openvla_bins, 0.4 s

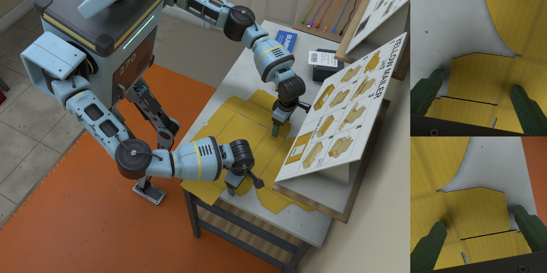R 119 159 1213, 7 51 86, -59 72 -38, 85. L 290 -42 1336, 2 56 83, -59 67 -45, 85. Base. Camera 1951, -4 -54 -84

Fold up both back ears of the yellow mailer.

128 131 132 128 128 128 197 128 131 132 128 128 128 197 128 128 128
